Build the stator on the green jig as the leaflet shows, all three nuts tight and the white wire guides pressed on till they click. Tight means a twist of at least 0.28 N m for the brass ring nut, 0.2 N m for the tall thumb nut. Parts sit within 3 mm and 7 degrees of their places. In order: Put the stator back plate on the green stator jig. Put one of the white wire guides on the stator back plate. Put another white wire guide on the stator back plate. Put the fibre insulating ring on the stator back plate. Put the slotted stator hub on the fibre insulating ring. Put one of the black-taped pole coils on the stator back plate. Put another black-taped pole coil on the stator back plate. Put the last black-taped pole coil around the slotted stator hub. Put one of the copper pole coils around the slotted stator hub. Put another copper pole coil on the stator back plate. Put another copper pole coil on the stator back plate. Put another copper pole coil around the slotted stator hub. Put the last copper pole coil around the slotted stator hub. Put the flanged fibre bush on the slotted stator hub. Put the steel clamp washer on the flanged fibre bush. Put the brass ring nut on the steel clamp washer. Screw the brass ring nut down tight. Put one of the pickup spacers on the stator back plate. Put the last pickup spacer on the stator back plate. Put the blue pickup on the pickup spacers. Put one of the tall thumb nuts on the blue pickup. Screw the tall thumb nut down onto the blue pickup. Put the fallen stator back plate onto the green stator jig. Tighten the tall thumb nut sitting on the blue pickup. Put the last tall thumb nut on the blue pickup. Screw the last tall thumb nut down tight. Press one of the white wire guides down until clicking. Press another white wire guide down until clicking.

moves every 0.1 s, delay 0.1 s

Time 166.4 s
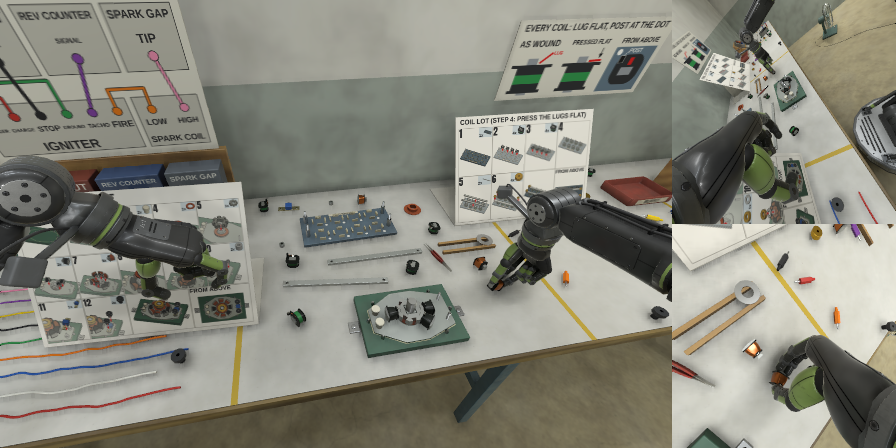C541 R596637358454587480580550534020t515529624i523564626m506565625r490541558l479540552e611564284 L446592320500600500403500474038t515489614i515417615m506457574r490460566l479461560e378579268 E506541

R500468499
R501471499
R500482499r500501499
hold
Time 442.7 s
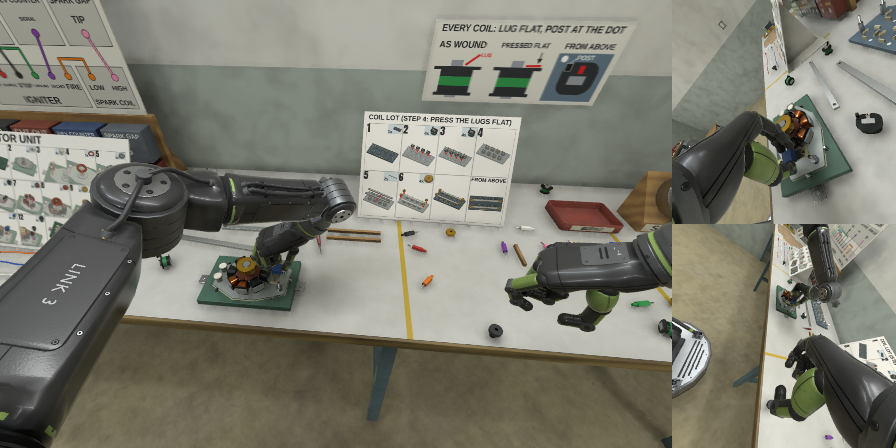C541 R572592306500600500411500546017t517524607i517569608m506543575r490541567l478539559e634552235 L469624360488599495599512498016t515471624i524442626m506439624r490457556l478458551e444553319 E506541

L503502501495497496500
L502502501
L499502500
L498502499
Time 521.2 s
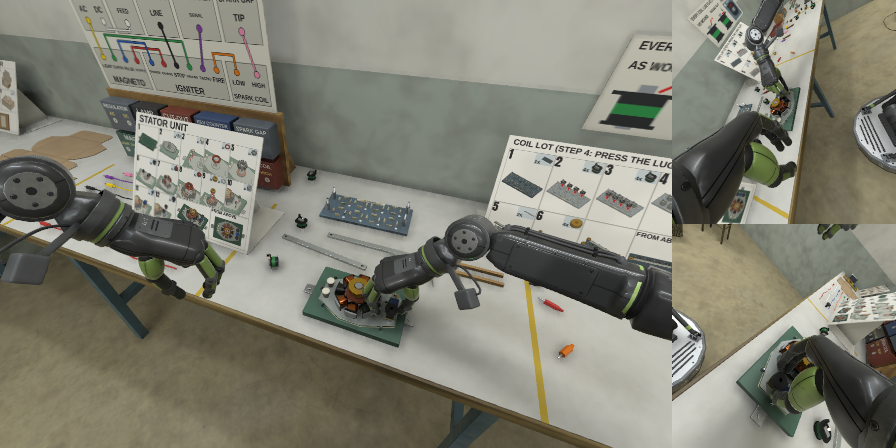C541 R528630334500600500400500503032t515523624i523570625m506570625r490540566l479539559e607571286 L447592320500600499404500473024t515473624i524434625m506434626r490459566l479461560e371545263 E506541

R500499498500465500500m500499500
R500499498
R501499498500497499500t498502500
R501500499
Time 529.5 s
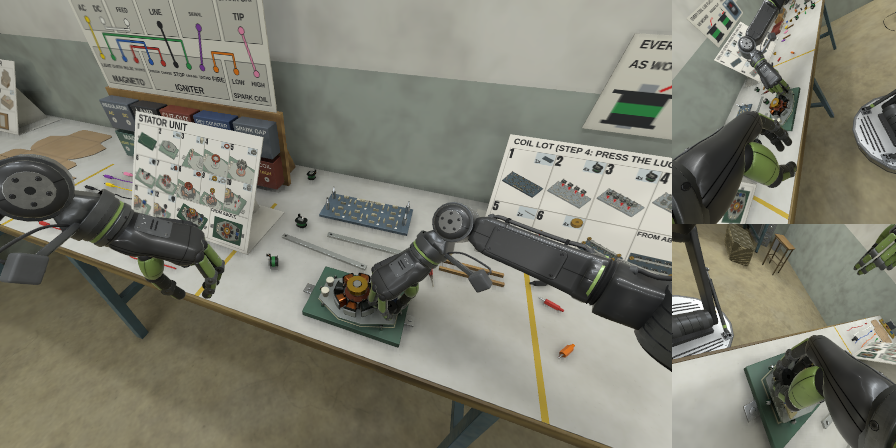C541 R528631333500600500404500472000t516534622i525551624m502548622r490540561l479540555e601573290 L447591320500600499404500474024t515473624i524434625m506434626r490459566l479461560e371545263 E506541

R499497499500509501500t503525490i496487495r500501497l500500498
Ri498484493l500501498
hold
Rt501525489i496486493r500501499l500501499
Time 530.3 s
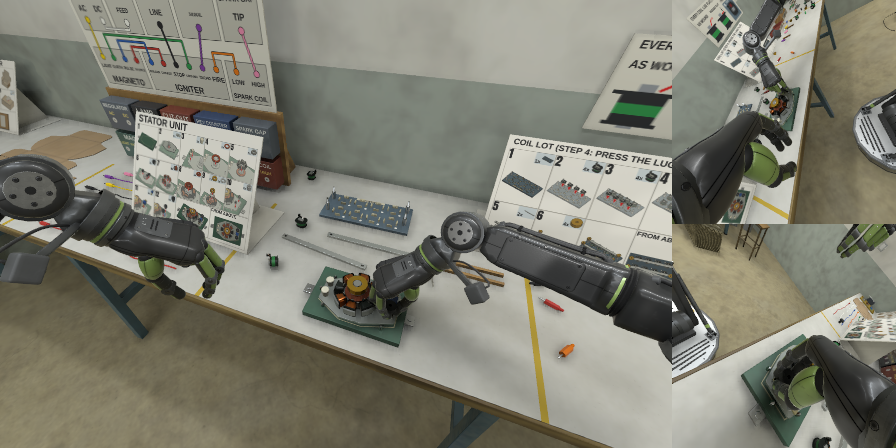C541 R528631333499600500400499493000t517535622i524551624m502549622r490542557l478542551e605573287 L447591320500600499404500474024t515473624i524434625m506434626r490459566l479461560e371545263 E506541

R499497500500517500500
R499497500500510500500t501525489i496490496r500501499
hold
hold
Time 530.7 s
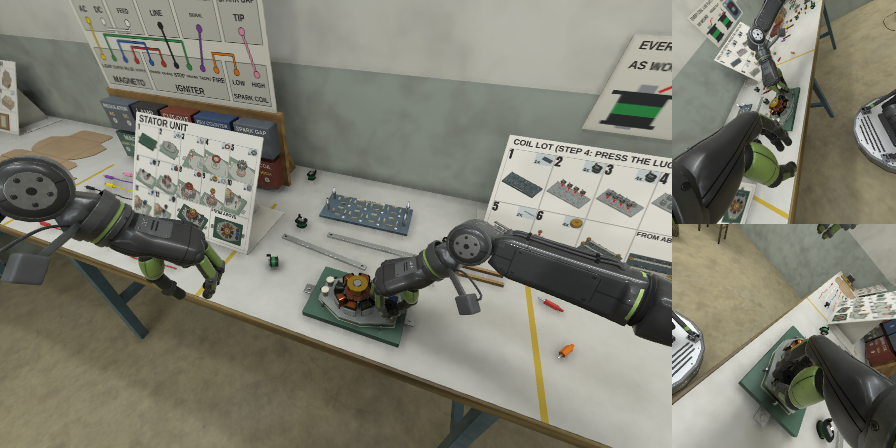C541 R528631333499600500401499512000t516534623i525549624m502549622r490543556l478542551e609572284 L447592320500600499404500474024t515473624i524434625m506434626r490459566l479461560e371545263 E506541

R500496500t501523490i496492496m503490495
R500495501500503499500t500519493i496493497m503492497
R500496501500516499500t500516494i497494497m503493497
R500497500499530500500t500514495i498493497m503493497
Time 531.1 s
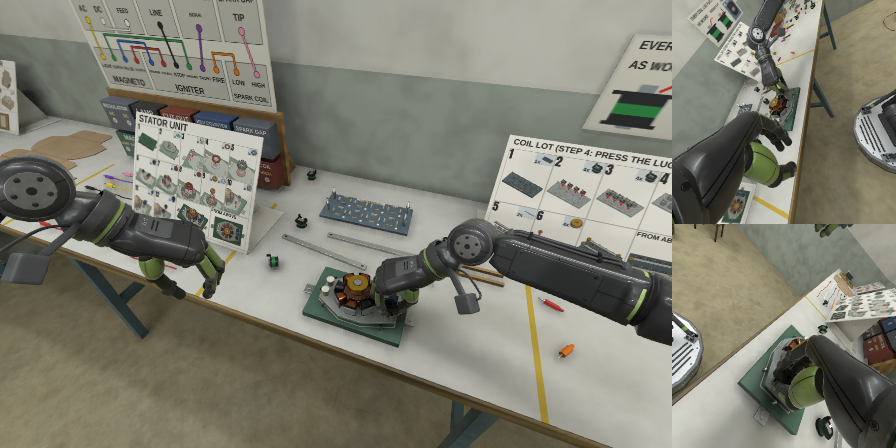C541 R528630334500600500401500517003t516534623i524552625m504550624r490543556l478542551e609572284 L447592320500600499404500474024t515473624i524434625m506434626r490459566l479461560e371545263 E506541

R499497500499536500500t500512496i497493497m501492496e508504491
R499497499500538500500t500511497i497494498m500492496e504514491
R501498499500540500500i498495498
R502497500499543500500t501511497
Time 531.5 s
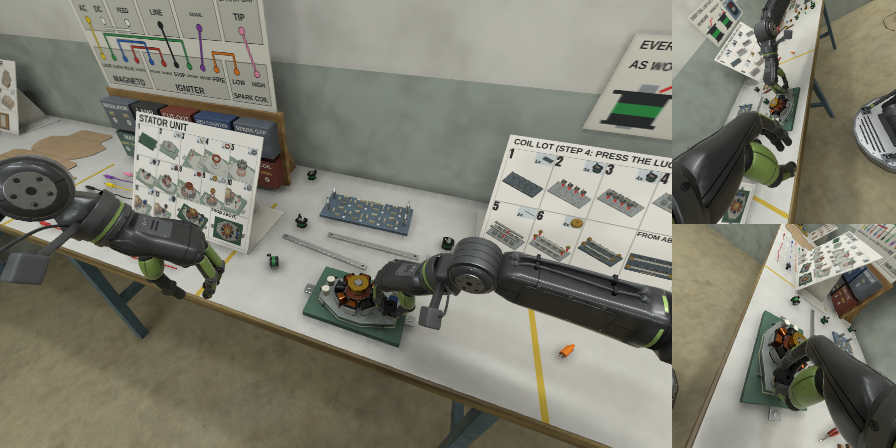C541 R528630333500600500424500565005t514532623i524552625m506552624r490543556l478542551e612573280 L447592320500600499404500474024t515473624i524434625m506434626r490459566l479461560e371545263 E506541

R502497500500546501500t504512496i498496498
R502498501500547501500t507513496i499498499
R504499501499547500500
R506500500499547500500t503509498i499497499e468516517
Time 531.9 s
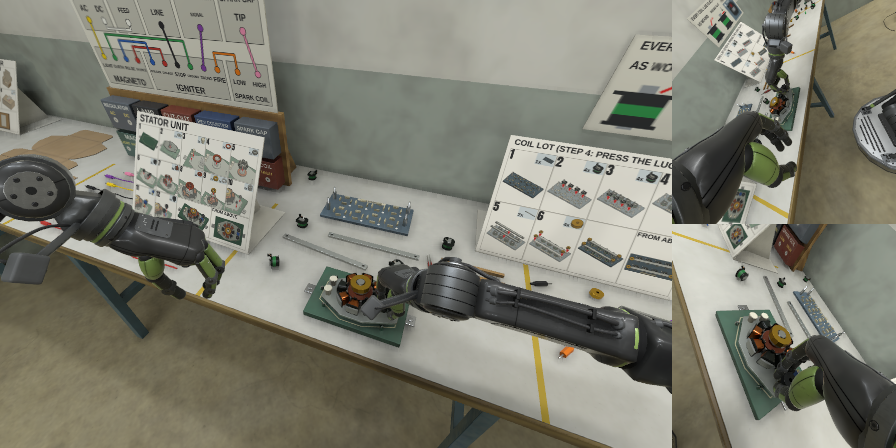C541 R528629334499600500481499598003t516534623i523549623m507555625r490543556l478542551e608581282 L447592320500600499404500474024t515473624i524434625m506434626r490459566l479461560e372545263 E506541

R506500499499539500500t500502500i499498500m499495498e472512515
R502497499500517500500t499495501i500501500m501505502
R501497498500493499500t499494501i501503500m501508502
R501497499500470499500t499493500i501506500m501509501
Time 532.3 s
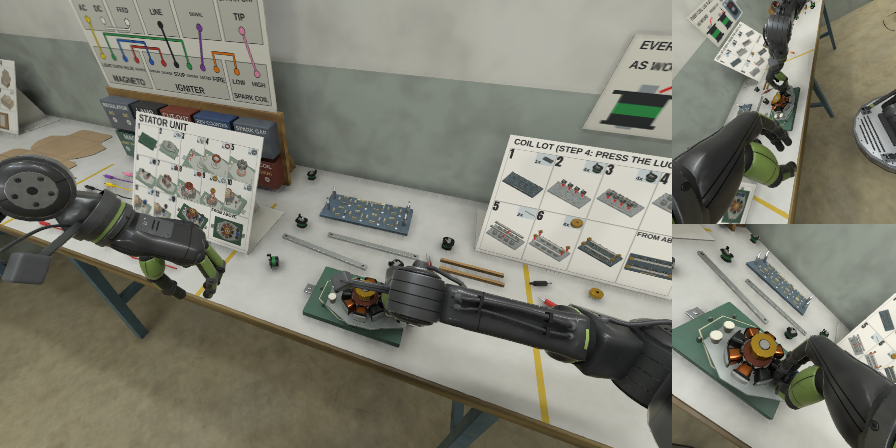C541 R529629334499600501521499598000t516535622i522548623m506552624r490543556l478542551e598587287 L447592320500600499404500474024t515473624i524434625m506434626r490459566l479461560e372545263 E506541

R501499499500454499500t499490501i501514502m500514501r500499501l500499501
R501500498500448499500t499491501i501515502m500516500r500499502e531477484
R500499499500449500500i501515501m500518501r500498506l501498505e524472490
R499499500500454501500t498496501i500514501m500515501r500499504l501499504
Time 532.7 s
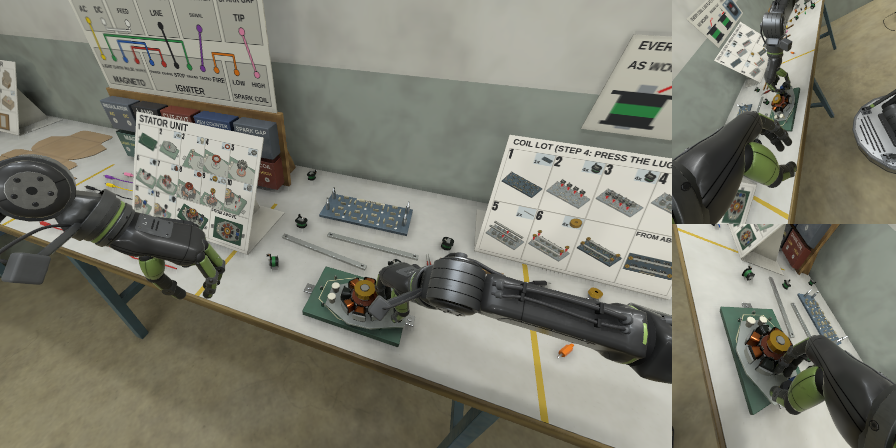C541 R529629334501600500457501590024t517524624i524562624m506563623r490542557l478541552e608580282 L447592320500600500404500474024t515473624i524434625m506434626r490459566l479461560e371545264 E506541

R498500500501458501500t496498501i500508501m501515503l501498503
R497500500501461501500t495500500i500501500m501516504r500500502l500500504
R495500499500461501500t494503500i500498500m501517505l500500504
R492500498500461501500t495505499m502518505r500500502
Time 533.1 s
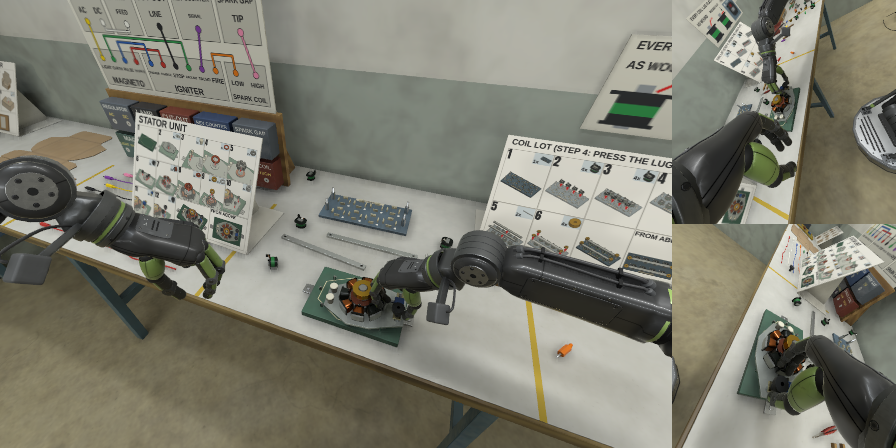C541 R530629334502600500413501550034t517518625i523571625m505563621r490541562l478539558e612572281 L447592320500600499404500474024t515473624i524434625m506434626r490459566l479461560e371545263 E506541

R491500496500458501500t497505499i501498500m502520506r500500502
R491501495499455501500m502523507r500500502
R490501495499452501500t500503500m502526508r500500502
R490501495499448501500i502496500m502530508e462502528
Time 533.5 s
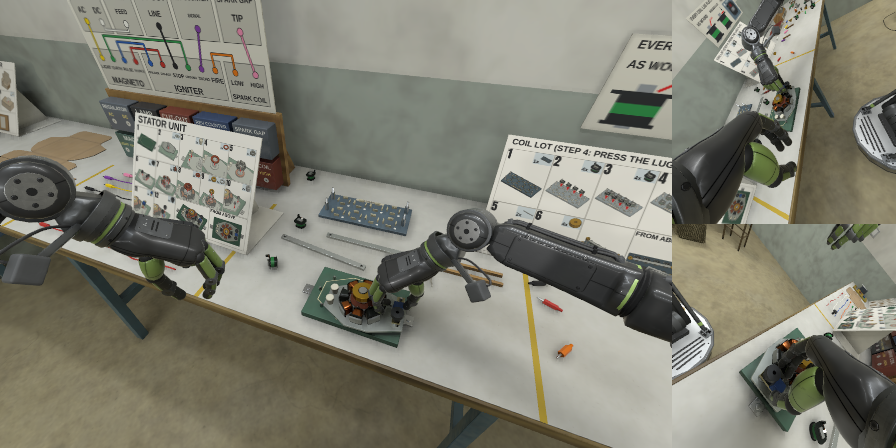C541 R530628335501600501400501490031t515520625i521574626m506559620r490541565l478539559e606572286 L447592320500600499404500474024t515473624i524434625m506434626r490459566l479461560e371546263 E506541

R492504493499446499500t496508499m502529507
R496505496500446499500t495511498i503497500m500515504
R494505496500445500500t490511498i501500500m501512503e451493525
R495506496500445499500t492509498i500501500m501508503e451490522
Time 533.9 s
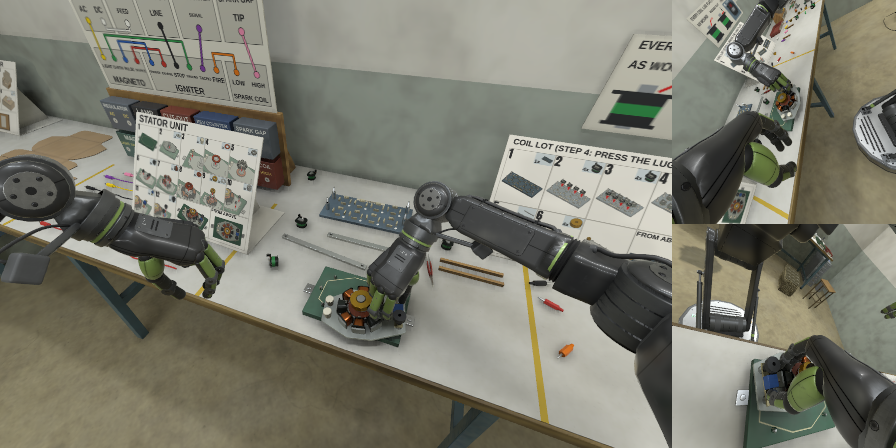C541 R529627334500600501436500423037t522520625i524568625m506577626r490541565l478539559e591572297 L447591320500600500404500474024t515473624i524434625m506434626r490459566l479461560e371545263 E506541

R496507495499453499500t488506500i499499500m502498501e459493515
R497508495499466500500t488504500m502494499
R502506498500482500500t500498501m500494498
R503505499500496500500t504504499i500498499m499493497
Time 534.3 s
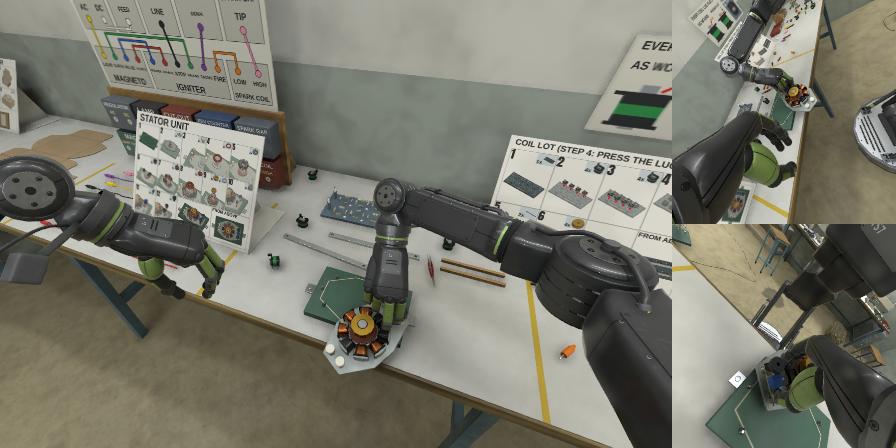C541 R529628333500600499489499401033t514524624i524569626m507576627r490541565l478539559e576568303 L447592320500600499404500473024t515473624i524434625m506434626r490459566l479461560e372545263 E506541

R503505499500514500500t503510498i500496499m500493498r500500498l501500498
R503505500500536500500t503516496i499494498m500491497r500500497
R502504500500550501500t504515497r500500497l501500497e540507485
R501503501500554501500t505513497m499489497r500500497
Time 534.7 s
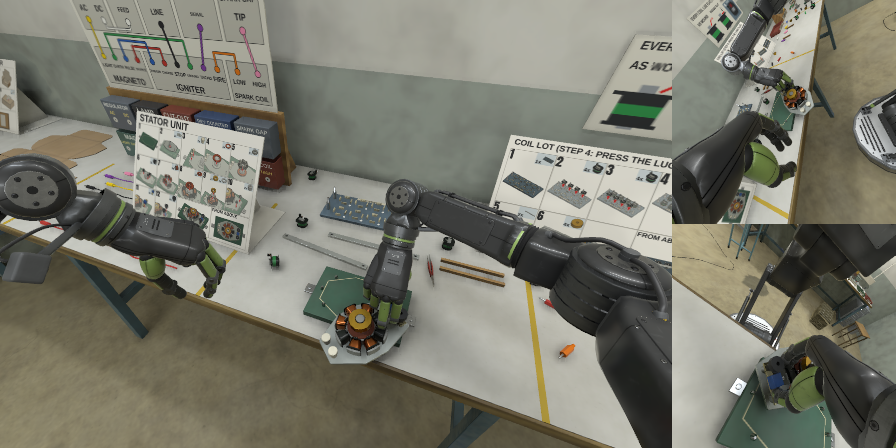C541 R529629333501600500457500410028t514527624i523565624m507576626r490541563l479539558e580570302 L448592320500600499404500474024t515473624i524434625m506434626r490459566l479461560e372545263 E506541

R500502501500555501500t503511497m499490498r500500497l501500498
R499501501501555501500r500500497l500500498
R498501502501554501500t508511497i500499500r500500497l500500498e540498474
R497501504501551502500t509511498m494488497r500501497l500500498
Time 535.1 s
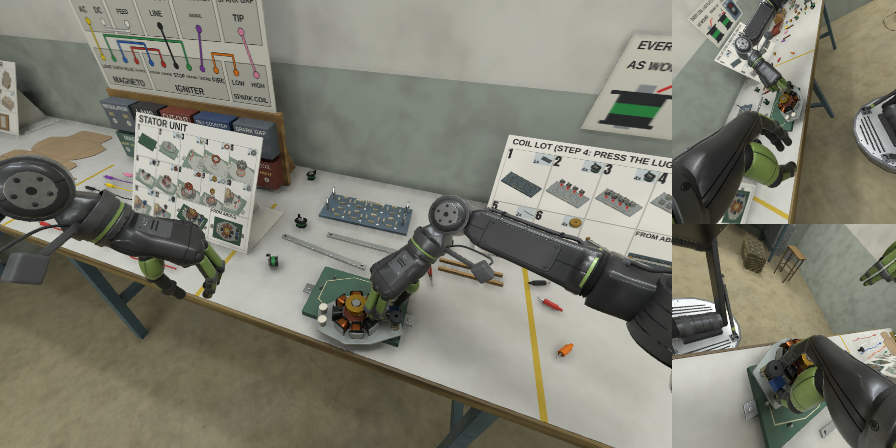C541 R529629333501600499405501468027t505528622i523562623m513577626r490540560l479539555e599572293 L447591320500600500404500473024t515473624i524434625m506434626r490459566l479461560e371546264 E506541

R497502507502549501500t513511499i500499500m492487497l500501498
R498501510502547500500t519511500i500498500m491486496r500501498l500501498
R499503513501546499500t526511502i500497500m491486496
R496504509499542499500t517512499i500497500r499501499l500501499e506503493
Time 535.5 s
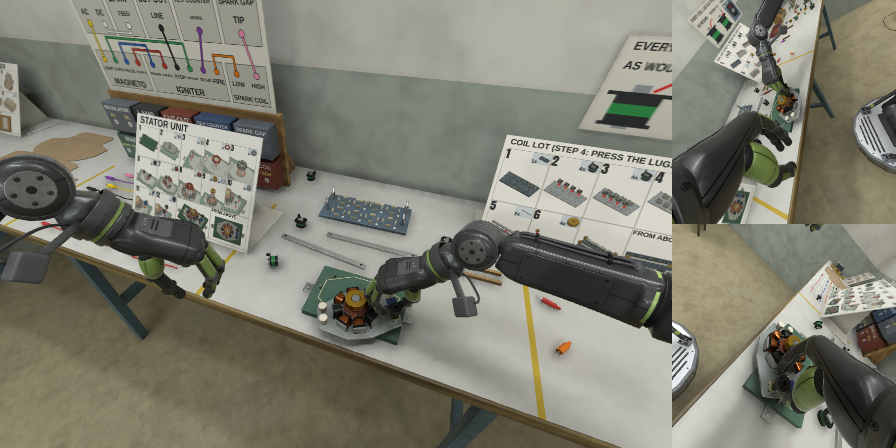C541 R528629333499600499405500530023t498527622i522560623m511570624r490541557l478540552e610569285 L447591321500600500404500474024t515473624i524434625m506434626r490459566l479461560e371546265 E506541

R500503509501543499500m495492499l500501499e502515493
R500503506500544499500t514519497r500502499l500501499e496520497
R499500501500545500500t504506499i501502501m499497500e491520502
R499499499501548500500i501502501
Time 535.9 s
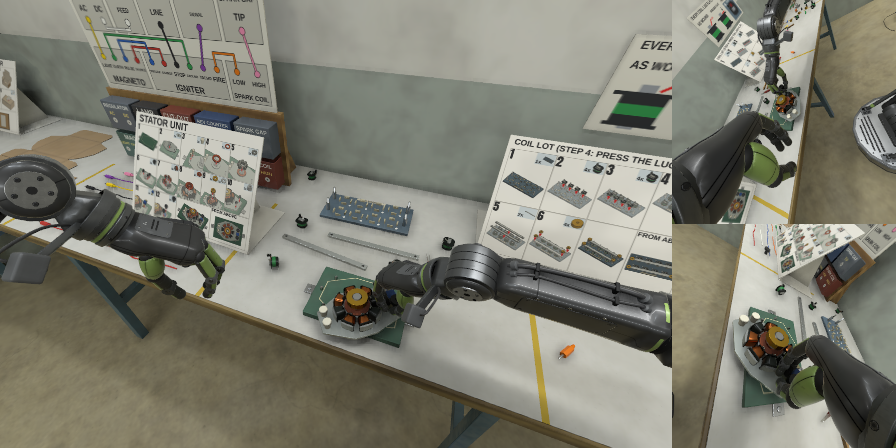C541 R529630334500600499440501580003t515540620i522554622m506562623r490543556l478542551e612573280 L447592320500600499404500474024t515473624i524434625m506434626r490459566l479461560e372545263 E506541

R500499499501552500500t501502500m500497499
R502500499500554500500t500503500i500500501m500495499e465521519
R504501499500546500500m499493498
R506501499500526499500m497491498
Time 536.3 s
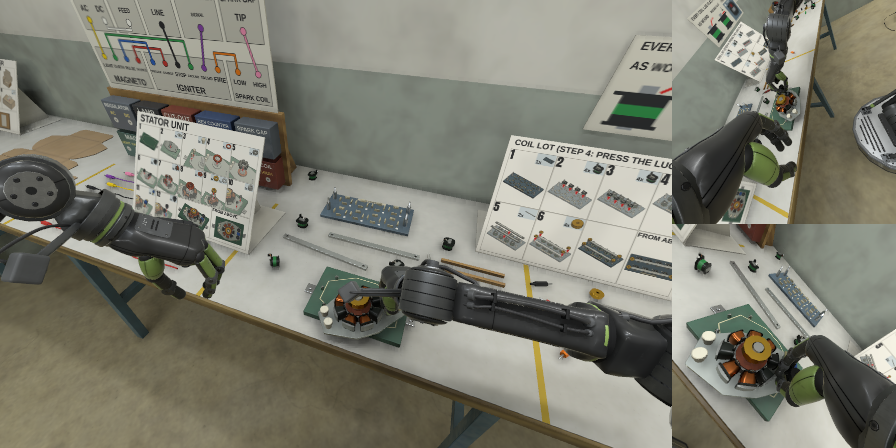C541 R528629334499600501511499599001t516543621i522555623m508563624r490543556l478542551e602583286 L447592320500600499404500474024t515473624i524434625m506434626r490459566l479461560e372546263 E506541

Rt500503499i500498500m498495499
R506501498499502499500t502504499i500497500
Ri500498500
Rt504505499i500499500m499495499
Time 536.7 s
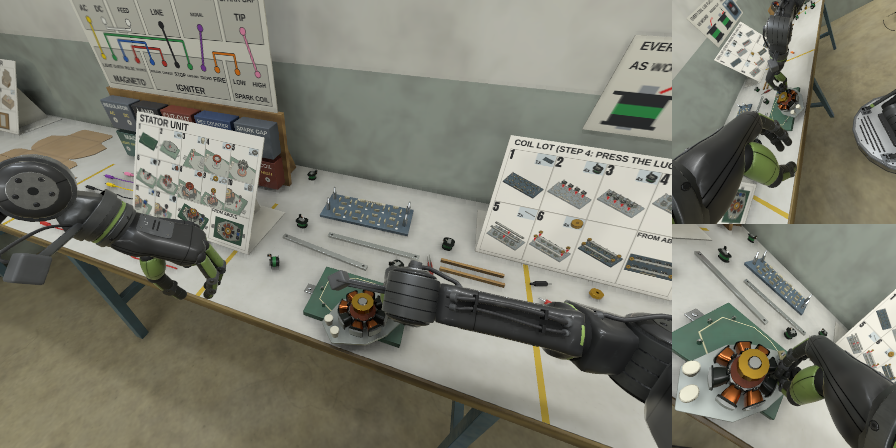C541 R528629334500600501525499597000t512543621i522552623m507559624r490543556l478542551e597585288 L448592320500600499404500474024t515473624i524434625m506434626r490459566l479461560e372545263 E506541

R504502499t504502500i500501500m499497499r500499501l500500501
R505502499499499500500t503493502i501507501m499503500r500498503l501499503
R505502499499487500500t503483503i501515502m500509501r500499505l501498507
R504502499499468499500t503480503i501517502m500511501r500498505l500499505
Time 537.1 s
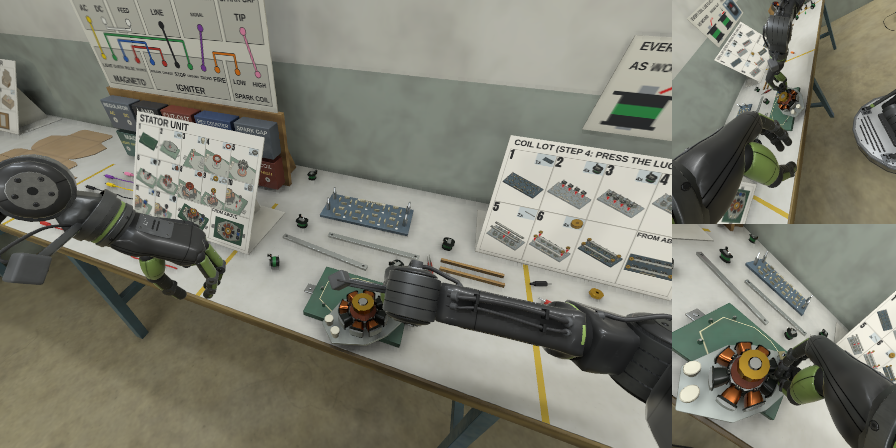C541 R528629334500600501522499598000t512542622i522553623m507559624r490542558l478541553e597585288 L448592320500600499404500474024t515473624i524434625m506434626r490459566l479461560e372545263 E506541

R504502499500455499500t503483502i501518503m500513502r500499503l500499502e533480484
R503502500500451500500i502518503m499512502r500500502l500500502e531477484
R501502501500453500500t500498500i502518503m499508502r500500502
R499502500500456500500t500501500i502514502m499502501e514477495
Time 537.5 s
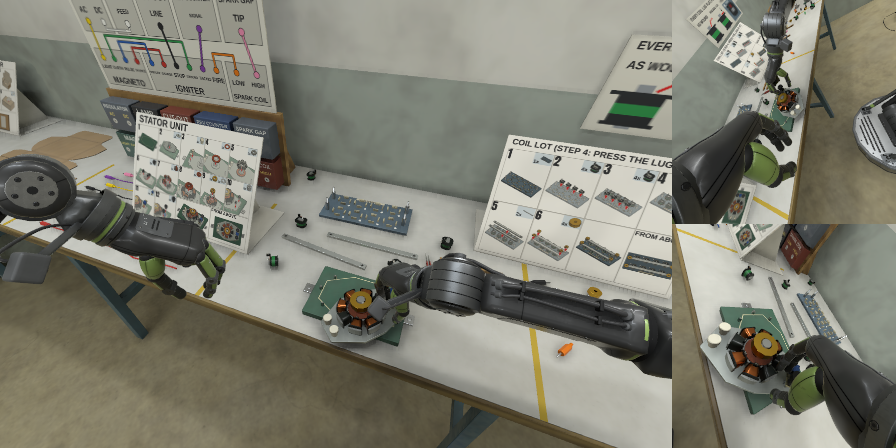C541 R529629334501600500458500591033t515522624i523569625m506572625r490541562l478540558e608578283 L447591320500600500404500474024t515473624i524434625m506434626r490459566l479461560e371545264 E506541

R499500499500458500500i501506501m500498500r500500502l501500501
R499499499500461501500t500501500m501496499r500500502
R499499499500464501500i501499500
R499500498500464500500i500496500m501499500r500499501l500499501
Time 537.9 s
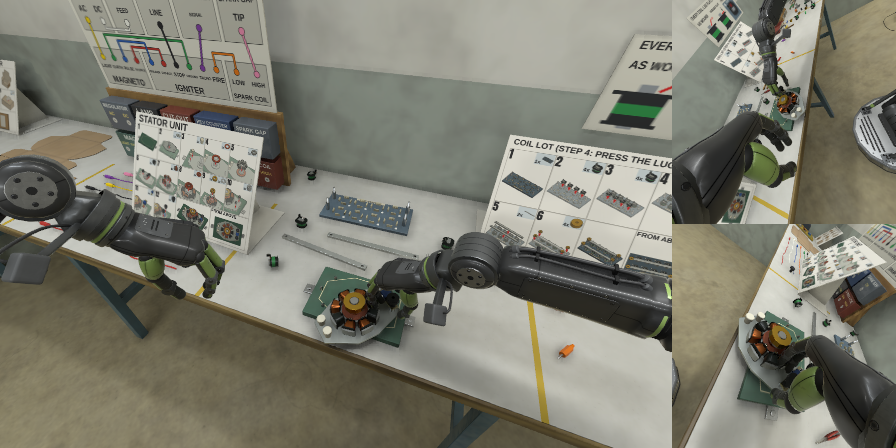C541 R529630334501600500413501550034t515523624i524576626m506569625r490541565l479540559e612569281 L447592320500600499404500474024t515473624i524434625m506434626r490459566l479461560e371545263 E506541

R500500498501462500500i499495500m501501501
R500500497500459500500i499494499
R500501496499455499500i500493499m501505502
R500502495500452499500i500493499m501507502
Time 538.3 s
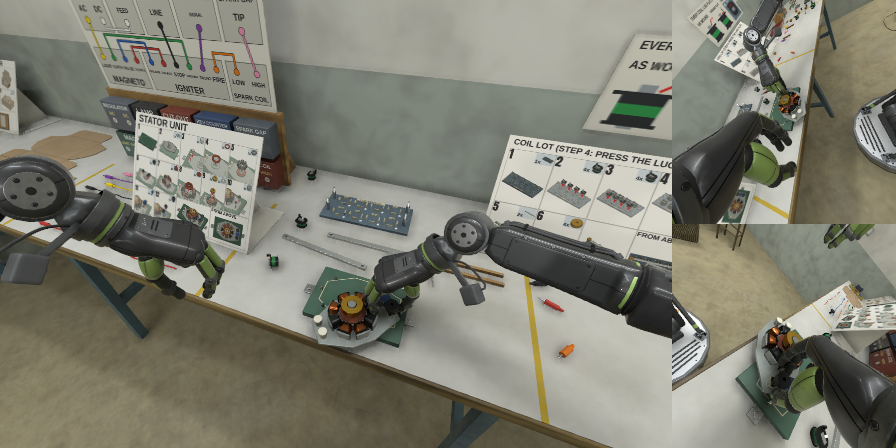C541 R528629334500600501400500493030t515523624i523572626m506564624r490540566l479539560e607570286 L447592320500600499404500474024t515473624i524434625m506434626r490459566l479461560e371545263 E506541

R500502495500467500500i501494499m501509503
R501503495499486499500i501493499m500511503
Ri501498500m500509503
R504502501i500499500m499502501
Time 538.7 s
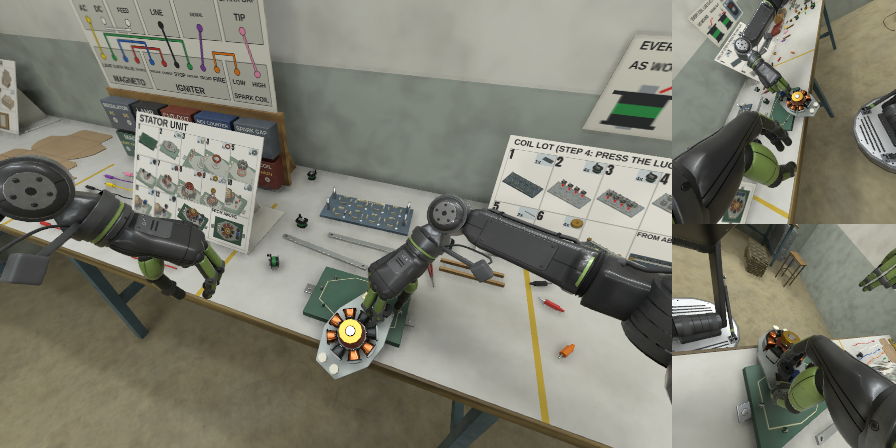C541 R528629333499600500411499455033t515524624i524569625m507574626r490540566l479539560e599573292 L447592320500600499404500474024t515473624i524434625m506434626r490459566l479461560e372546263 E506541

Ri500499500m499498500
Rm499495499
Rm498492498
Rm498490497
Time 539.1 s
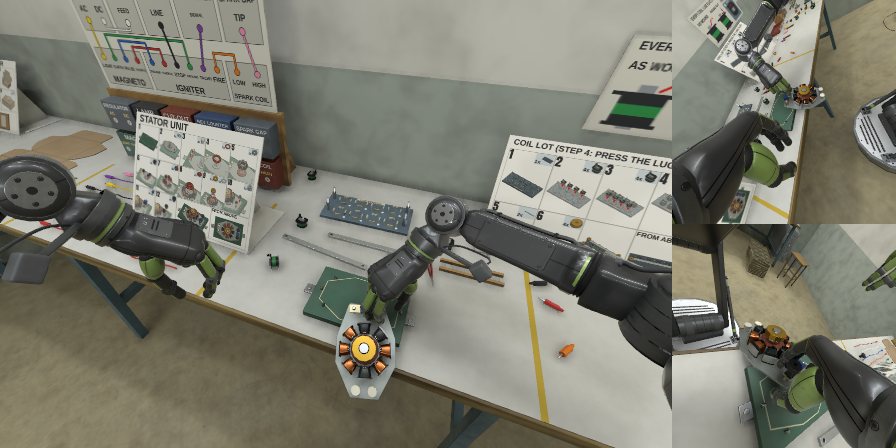C541 R528630333499600499411499455036t515524624i524569625m508579628r490540566l479539560e598573293 L447592320500600499404500474024t515473624i524434625m506434626r490459566l479461560e372545263 E506541

Rm498488497
Ri499500500m498488497
Rm498487497
Ri500501500m498487497
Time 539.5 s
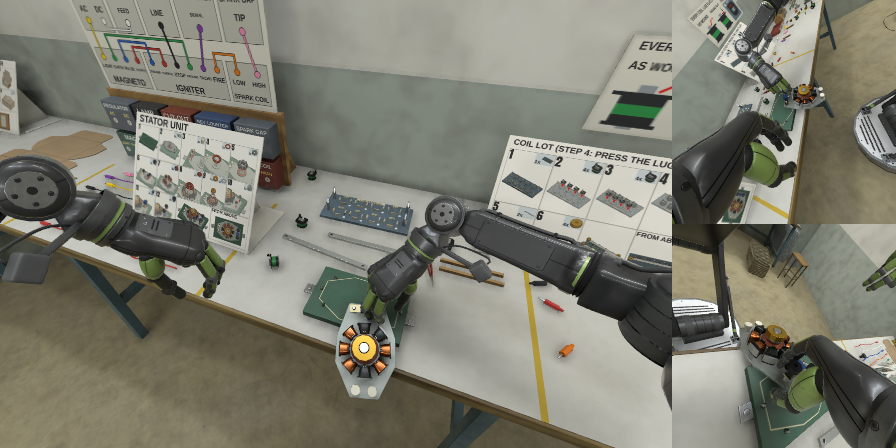C541 R528630333499600499411499454034t515523624i523569625m507576626r490540566l479539560e598573293 L447592320500600499404500474024t515473624i524434625m506434626r490459566l479461560e372545263 E506541

R503500503501503500500m498486496
R504501503501504500500t500504500i500495500m498493498
R504501503m499498499
Rt500504500i500494500
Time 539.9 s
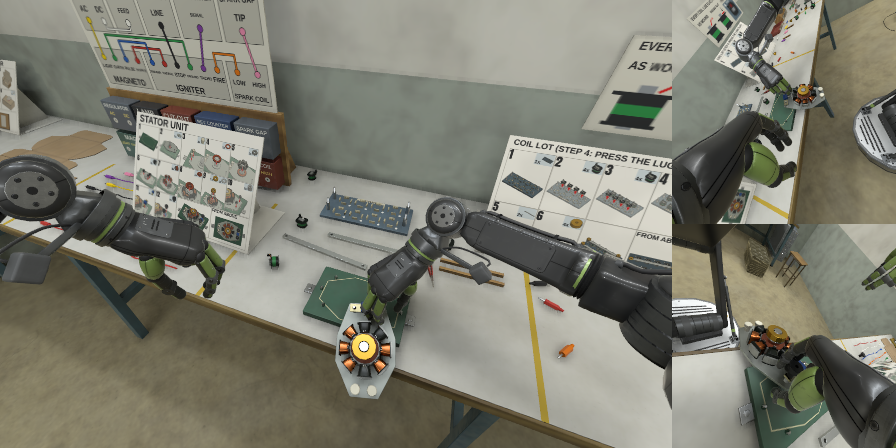C541 R528630333499600499410499456030t515525624i524567626m507574626r490540566l479539560e598573293 L447592320500600499404500474024t515473624i524434625m506434626r490459566l479461560e372545264 E506541

R503500503501502499500t500504500i500495500m500498499
R503500503i500494500m499498499
Rt500504500i500494499m499499499
Rt500503500i500493500m499499500
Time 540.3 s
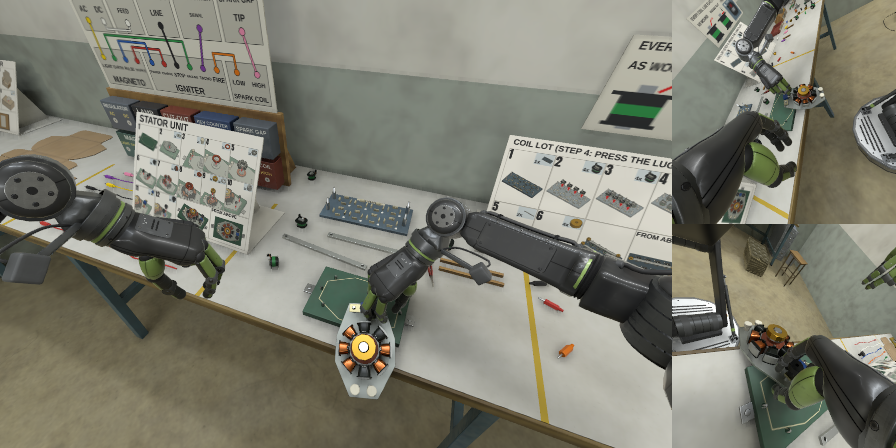C541 R528630333499600499410499456023t515530624i524561626m508576625r490540566l479539560e598573293 L447592320500600499404500474024t515473624i524434625m506434626r490459566l479461560e372545263 E506541

Rt500503500i500494500m499499500
Rt500503500i499493499m499500500
Rt500503500i499493499m499499500
Rt500503500m499499500
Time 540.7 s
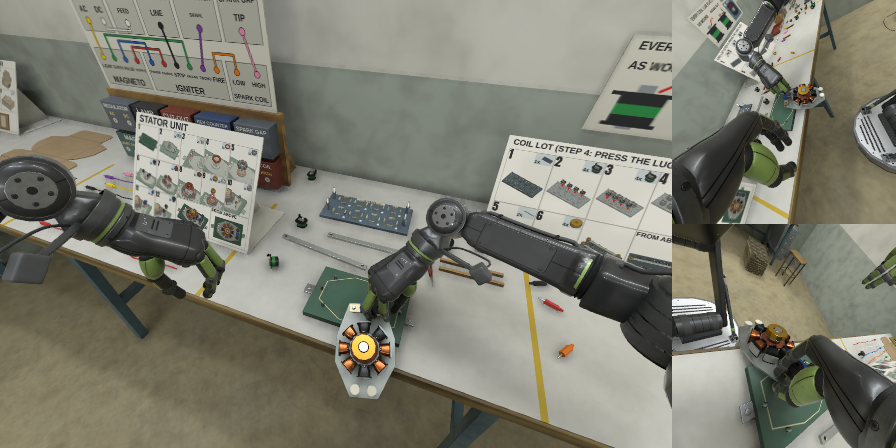C541 R528630333499600500410499456017t515534624i524554626m508577626r490540566l479539560e598573292 L447592320500600499404500474024t515473624i524434625m506434626r490459566l479461560e372545263 E506541

Rt500503500
Rt499503500
Rt499503500
Rt500504500
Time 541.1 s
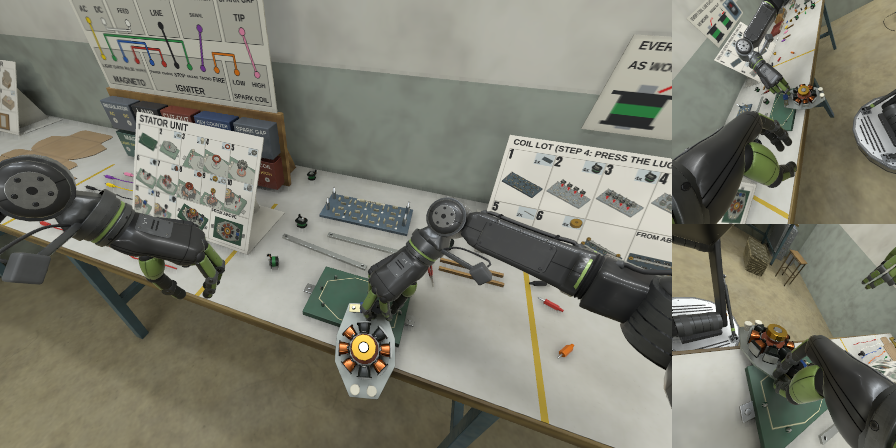C541 R528630333499600500410499456012t515538624i524551626m508577626r490540566l479539560e598573292 L447592320500600499404500474024t515473624i524434625m506434626r490459566l479461560e372545263 E506541

Rt500504500
Rt500504500
Rt500502499i499498499m499497499
Rt502511495i498493497m498492498r500501498l500501498
Rt503522489i497488494m498487496r500500497l501500497
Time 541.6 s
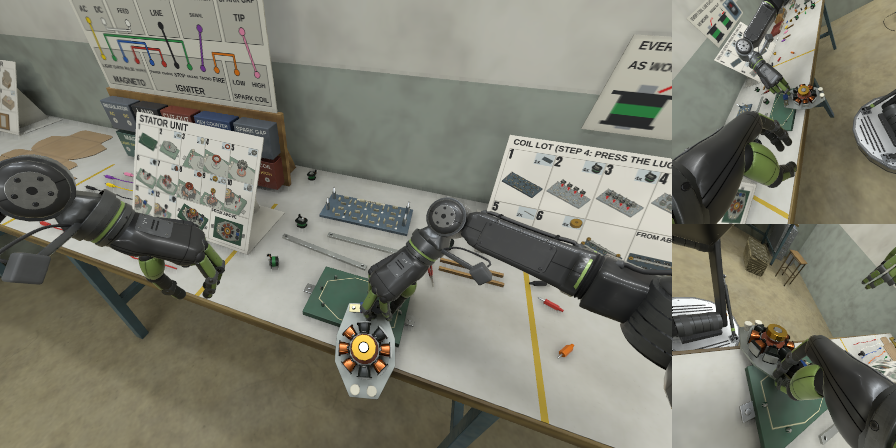C541 R528630333499600500410499456007t515542624i523551625m508577625r490540566l479539560e598573292 L447592320500600499404500474024t515473624i524434625m506434626r490459566l479461560e372545263 E506541

Rt504527485i496485493m498484495r500500497l501500497
Rt505524487r500500497l501500497
Rt505514492r500500497
Rr499500497l500500498
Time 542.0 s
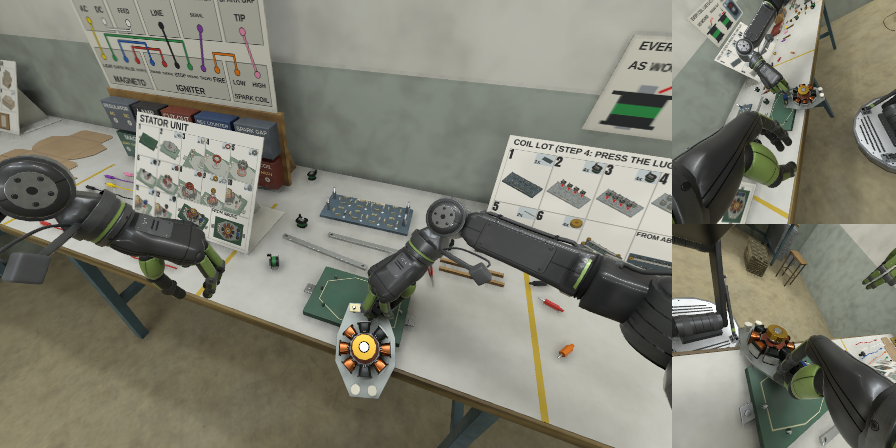C541 R528630333499600499410499456000t513555618i522545623m507573624r491540561l479539556e598573293 L447592320500600499404500474024t515473624i524434625m506434626r490459566l479461560e372545263 E506541

R503499504501503499500r499500497l500500498
R503499504501509499500i497489495m499488497l500501498
R503499504501517500500r500501498l500501498
R504499503501520500500t506513493l500501498
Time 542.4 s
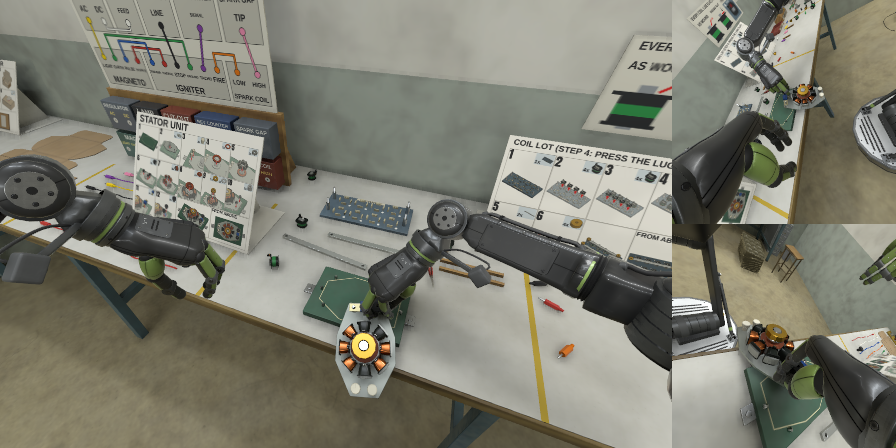C541 R528630333500600500407500463000t513555618i522545624m508572624r490540558l479540553e599573292 L447592320500600499404500474024t515473624i524434625m506434626r490459566l479461560e372545263 E506541

R504498503500519500500r500501499
R504499503500513500500r500501499l500501499
Rr500501499
Rr500501499l500501499
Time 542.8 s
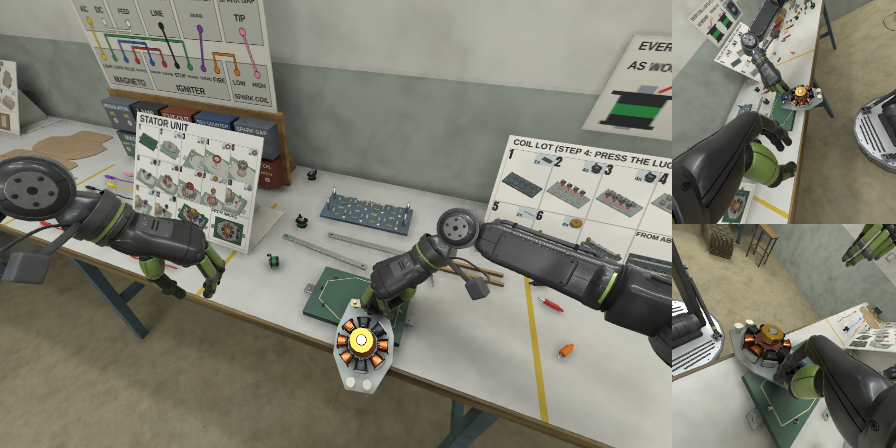C541 R528630333499600499402499482000t512555618i522545624m508570624r490541557l478541551e604573289 L447592320500600500404500474024t515473624i524434625m506434626r490459566l479461560e372545264 E506541

Rt506514492m498490497r500501499
R504500504t506514493
R504500504501501499500t504504498i499496498m498493498r500500501l500499501
R504500505501498499500t503484505i501511502m499498501r500499506l501498505
R504500504501485499500t503476506i502518502m499501502l500499505
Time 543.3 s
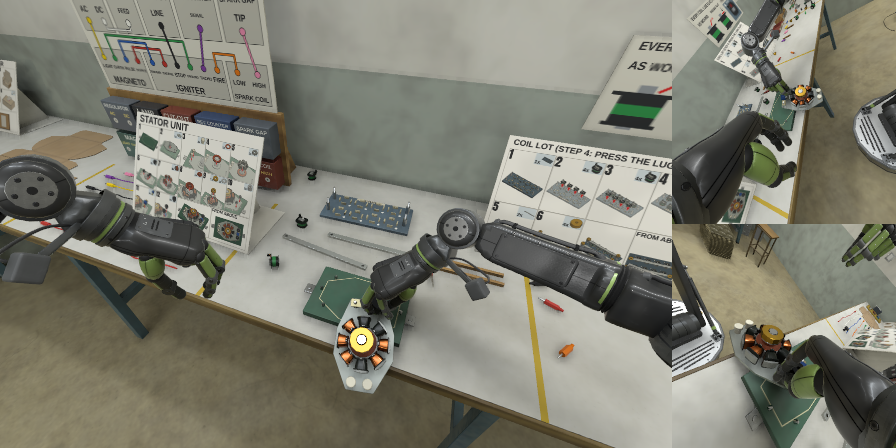C541 R528630333499600499402499482000t513556618i522546624m507568623r490542556l478541551e604573289 L447592320500600499404500474024t515473624i524434625m506434626r490459566l479461560e372545264 E506541

R504501503501474499500t502471506i501521502m499501502r500499504l501499506
R502500502500481500500i501515501r500500502e485498511
Rt500489501i500508500m499499500r500500502l501499503
R502499499r500500502
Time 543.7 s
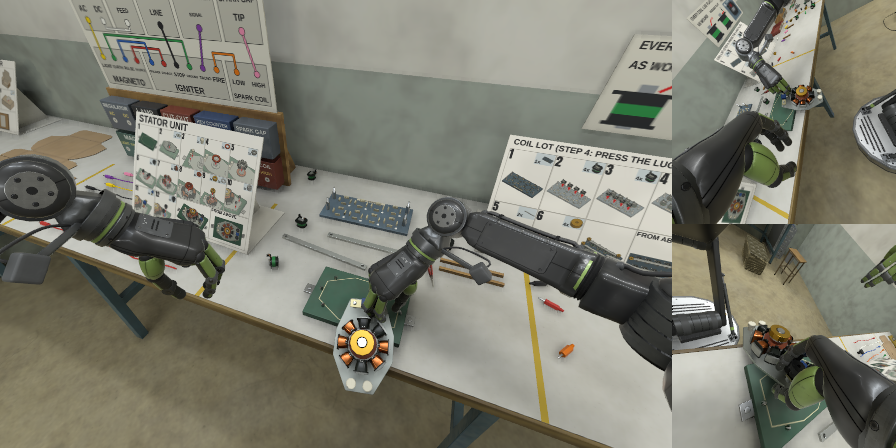C541 R528630333499600500410499456026t515528624i524567626m507571626r490541562l479539558e598573292 L447592320500600499404500474024t515473624i524434625m506434626r490459566l479461560e372545263 E506541

Rm499499499r500500502
Rr500500502
hold
Rr500499501
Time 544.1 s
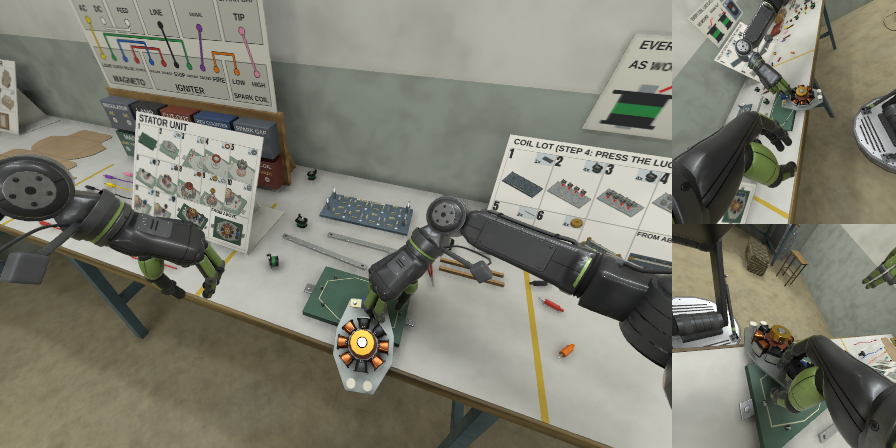C541 R528630333499600500410499456031t515524625i524569626m506571625r490541565l479539559e598573292 L447591320500600499404500474024t515473624i524434625m506434626r490459566l479461560e372545263 E506541

R502500500
Rm500498500
Ri500501499m500497499
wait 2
R501499499500501500500m499497499
R501499499500502500500t500506500i500498501m500499500
hold
